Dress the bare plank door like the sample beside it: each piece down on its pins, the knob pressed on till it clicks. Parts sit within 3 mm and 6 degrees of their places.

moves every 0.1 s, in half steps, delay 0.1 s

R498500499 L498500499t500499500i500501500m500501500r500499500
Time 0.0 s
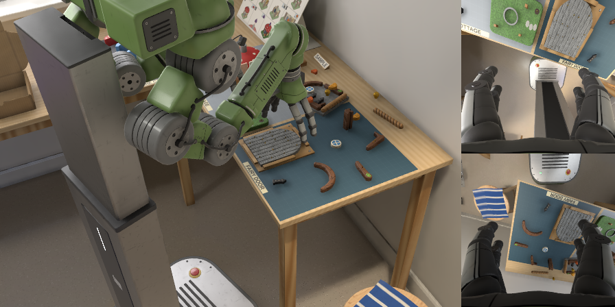C542 R523723526500600500436500577126t518426647i518574647m482574647r482426647e475688473 L481729582500600500564500423126t518574647i518426647m482426647r482574647e415692551

R504502499500510500500t500506500i500494500m500494500r500506500 Lt500494500i500506500m500506500r500494500
R513504499500528500500t500512500i500489500m500489500r500511500 Lt500488500i500512500m500512500r500488500
R521506499500546500500t500511500i500489500m500489500r500511500e510504511 Lt500489500i500512500m500512500r500488500
R527510499500560500500t500509499i500489499m500489499r500511499e513508514 Lt500491500i500511500m500511500r500489500
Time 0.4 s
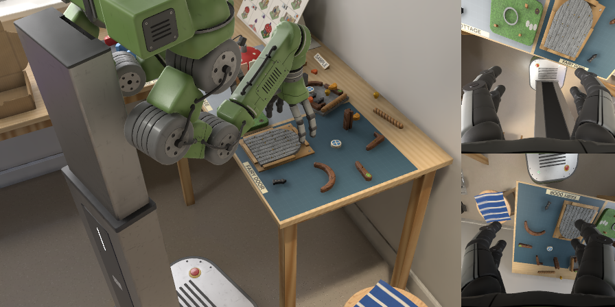C542 R526724526500600500452500588111t518437647i518564647m482564647r482436647e476688474 L481729582500600500564500423110t518563647i518437647m482437647r482563647e415692551

R532510498500568500500t500506500i500489500m500489500r500511500e515512514 Lt500494500i500511500m500511500r500489500e500498500
R533510498501570498500t500505500i500489500m500489500r500511500 Lt500495500i500511500m500511500r500489500
R533512498501568498500t500505500i500488500m500488500r500512500 Lt500495500i500511500m500511500r500489500
R532512498501568498500t500507500i500489500m500489500r500511500 L499498498t500493500i500511500m500511500r500489500
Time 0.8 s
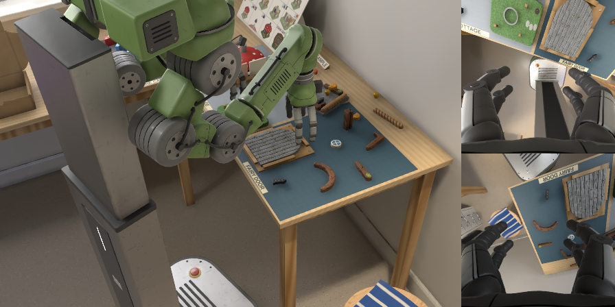C542 R532726526500600500496500600094t518443647i518553647m482553647r482447647e479689477 L481729582500600500564500423093t518557647i518448647m482448647r482552647e415692551

R532510498500570500500t500508500i500489500m500489500r500511500 Lt500492500i500511500m500511500r500489500
R532510498500570500500t500508500i500488500m500488500r500512500 Lt500492500i500511500m500511500r500489500
R532510498501568498500t500509500i500488500m500488500r500512500 Lt500491500i500512500m500512500r500488500
R532510498501568498500t500509500i500488500m500488500r500512500 Lt500491500i500512500m500512500r500488500
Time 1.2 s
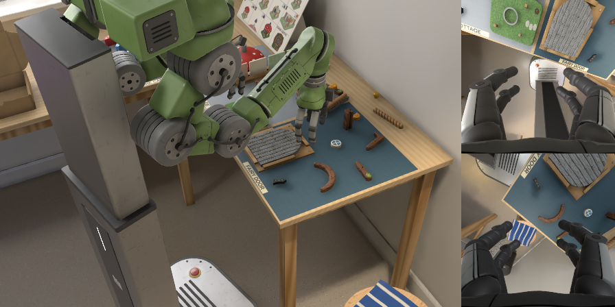C542 R540729526499600499552501585068t518454647i518537647m482537647r482463647e483687480 L481729582500600500564500423068t518546647i518462647m482462647r482538647e415692551

R531510500501568498500t500509500i500488500m500488500r500512500 Lt500491500i500512500m500512500r500488500
R531510500501568498500t500510500i500488500m500488500r500512500 Lt500490500i500513500m500513500r500487500
R532510498501568498500t500512500i500494500m500494500r500506500 Lt500488500i500513500m500513500r500487500
R532510498501570498500t500512500i500494500m500494500r500506500 Lt500488500i500506500m500506500r500494500
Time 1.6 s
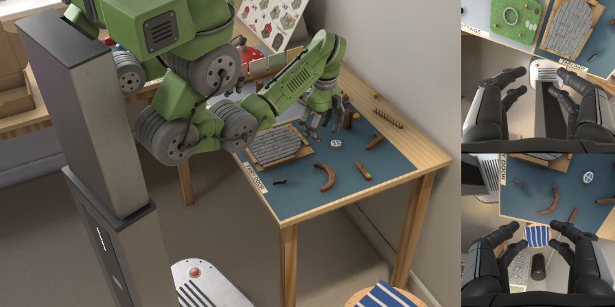C542 R548732526500600499587501549043t518466647i518524647m482524647r482476647e487686482 L481729582500600500564500423041t518534647i518477647m482477647r482523647e415692551

R527510499501560498500t500512500 Lt500487500i500506500m500506500r500494500
R521506499501546498500t500504499i500491498m500491498r500509498 Lt500487500
R511502499501528498500t500514495i500477491m500477491r500523491 Lt500491497i500516495m500516495r500484495
R502500499t500501500i500499500m500499500r500501500 Lt500498500i500502500m500502500r500498500
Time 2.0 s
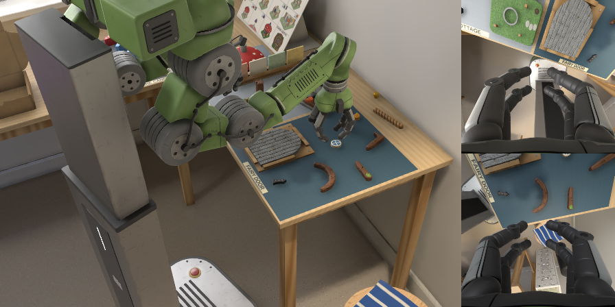C542 R553733526500600499599500515022t518477646i518515645m482515645r482485645e490685484 L481729582500600500564500423018t518518647i518484646m482484646r482516646e415692551

Rt500509498i500492497m500492497r500508497 Lt500495499i500506498m500506498r500494498
Rt500497502i500512504m500512504r500488504 Lt500499501i500494502m500494502r500506502
hold
Rt500496502
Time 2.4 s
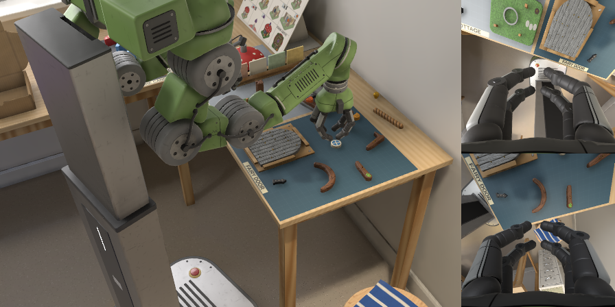C542 R553733526500600500599500514016t518482645i518514645m482514645r482486645e490685483 L481729582500600500564500423013t518516646i518487646m482487646r482513646e415692551

hold
R497498497
hold
L496498499
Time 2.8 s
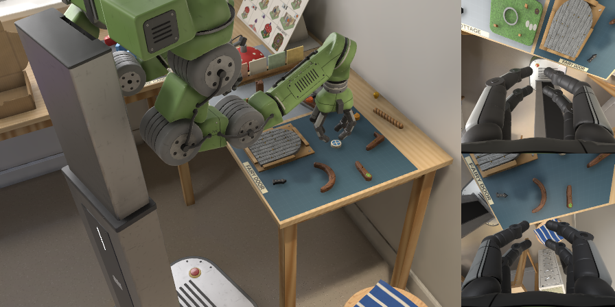C542 R553733526500600500599500514026t518479647i518520646m482520646r482480646e490685483 L481729582500600500564500423017t518517646i518483647m482483647r482517647e415692551

hold
hold
B501501501
B505508508
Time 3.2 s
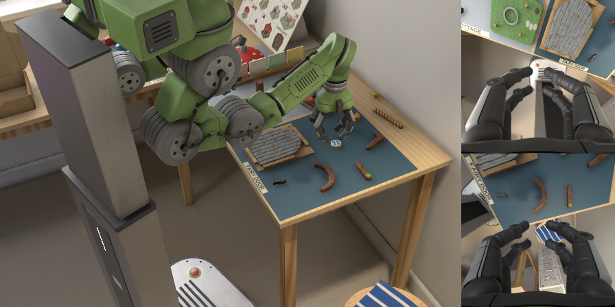C542 R553733526500600500599500515026t518479647i518520646m482520646r482480646e490685484 L481729582500600500564500423017t518517646i518483647m482483647r482517647e415691551

B513521521
B521534533
B526543542
R495500517 B528548546
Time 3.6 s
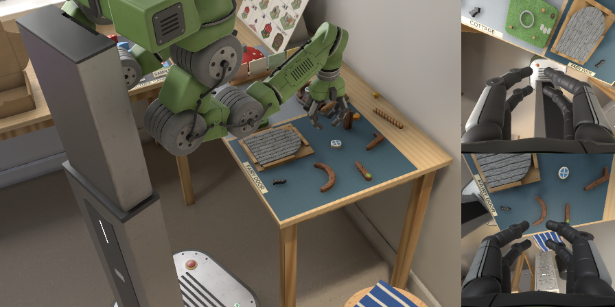C542 R547733550500600500597500523026t518479647i518520646m482520646r482480646e488685504 L471728600500600501570501429017t518517646i518483647m482483647r482517647e408692564

B528547546
B525541541
B519531532
B511519519
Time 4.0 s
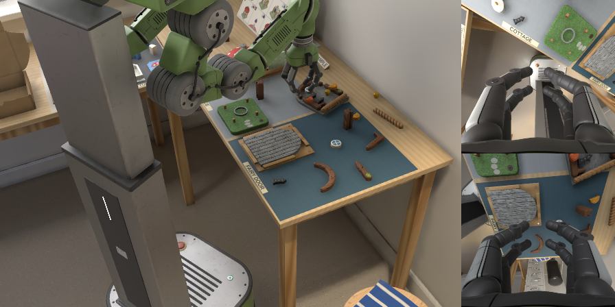C542 R537733586501600499594500534026t518479647i518520646m482520646r482480646e485685527 L455729626500600499578499437017t518517646i518483647m482483647r482517647e399691579

hold
hold
hold
L502500501
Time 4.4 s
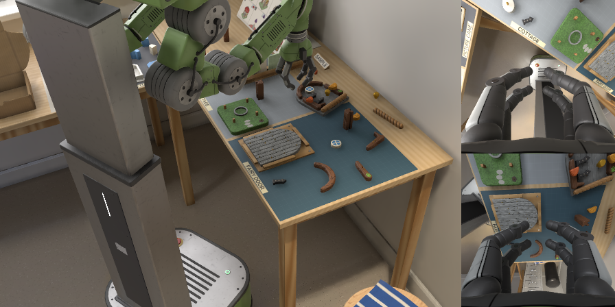C542 R535733589500600500593500536026t518479647i518520646m482520646r482480646e483685534 L453728627500600500579500439017t518517646i518483647m482483647r482517647e395691583

hold
hold
hold
hold
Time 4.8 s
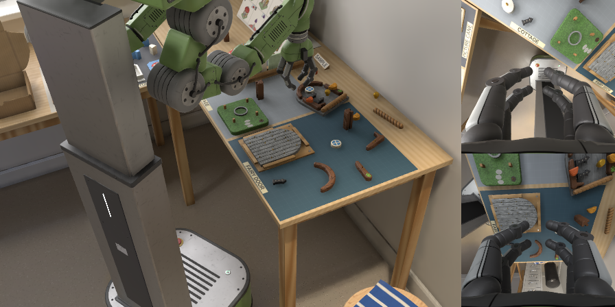C542 R535733590500600499593500536026t518479647i518520646m482520646r482480646e483685534 L453729629500600500579500439017t518517646i518483647m482483647r482517647e396691583

hold
hold
R501502498 L501502498
R500512500e502514501 L500512500e502514501
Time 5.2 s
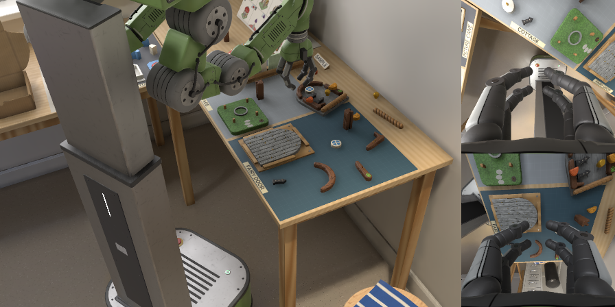C542 R535733589500600500593500536026t518479647i518520646m482520646r482480646e483685534 L453729628500600500579500439017t518517646i518483647m482483647r482517647e395691583

R498528501e500530500 L498528501e500530500
R498542499e500542500 L498542499e500542500
R498552499e498548499 L498552499e498550499
R499552498e498548499 L499552498e500550500
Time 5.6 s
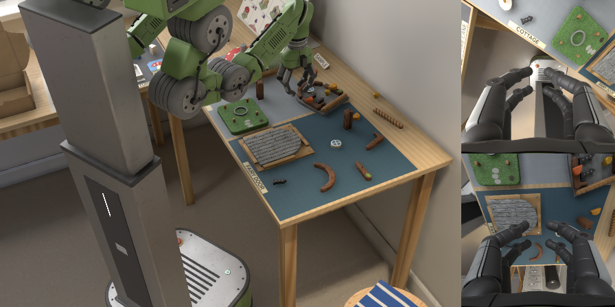C542 R535742590500600500593500536026t518479647i518520646m482520646r482480646e483693534 L453738628500600500579500439017t518517646i518483647m482483647r482517647e395700583

R499546498e500546500 L499546498e500548500
R499542498e500546500 L499542498e500544500
R499540498e500544500 L498542499e500542500
R498534499e500538500 L498534499e502538501
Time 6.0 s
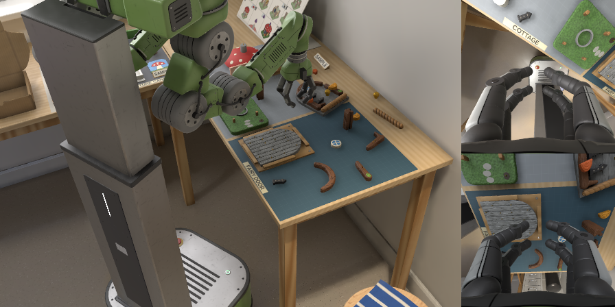C542 R535751589500600500593500536026t518479647i518520646m482520646r482480646e483701534 L453746628500600500579500439017t518517646i518483647m482483647r482517647e395708583

R498520499e501526502 L498520499e501526502
Le502510501
L499500498
hold
